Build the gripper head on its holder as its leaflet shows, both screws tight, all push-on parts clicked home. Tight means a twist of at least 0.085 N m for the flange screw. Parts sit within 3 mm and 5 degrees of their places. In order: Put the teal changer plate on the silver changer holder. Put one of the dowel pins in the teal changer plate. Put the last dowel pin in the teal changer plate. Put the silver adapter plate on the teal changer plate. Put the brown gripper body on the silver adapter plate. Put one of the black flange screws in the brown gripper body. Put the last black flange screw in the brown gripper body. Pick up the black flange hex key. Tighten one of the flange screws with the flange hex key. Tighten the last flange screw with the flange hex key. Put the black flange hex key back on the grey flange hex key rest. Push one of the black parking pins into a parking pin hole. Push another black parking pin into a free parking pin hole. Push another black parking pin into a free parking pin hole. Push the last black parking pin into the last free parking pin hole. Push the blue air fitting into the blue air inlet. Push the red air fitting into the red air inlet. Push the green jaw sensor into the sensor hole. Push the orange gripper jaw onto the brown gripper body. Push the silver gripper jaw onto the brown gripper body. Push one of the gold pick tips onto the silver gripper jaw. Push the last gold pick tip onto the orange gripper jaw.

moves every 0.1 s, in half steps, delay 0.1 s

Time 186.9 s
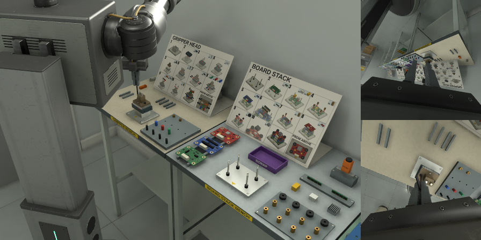C533 R446690619500600500600500493005e485582591 L351669613568571482525500597022e261603582

R502500499500386500500
R502500499500386500500e500498500
R500500500500384500500e504506499
R500500500500386500500e509506499
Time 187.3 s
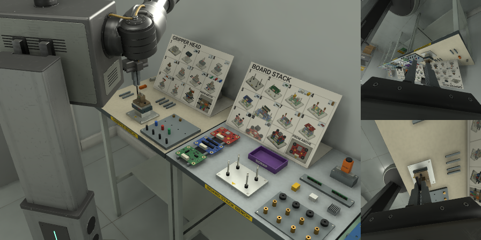C533 R446690619500600500572500569005e485581591 L351669613568571482525501597022e261603582

R501500502500386500500e500498500
R500500500500384500500e500500500
R500498500500386500500e500498500
R502500499500392500500e500504500
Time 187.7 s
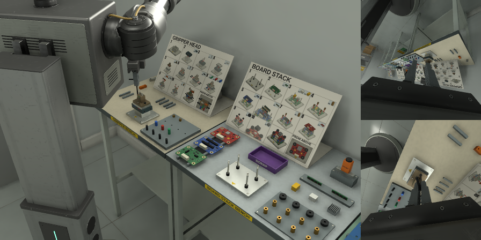C533 R446690619500600500499500600005e485582591 L351669613568571482525500597022e261604582

R501500502500418500500
R502500499500450500500
R500498500500474500500
R500500500500488500500
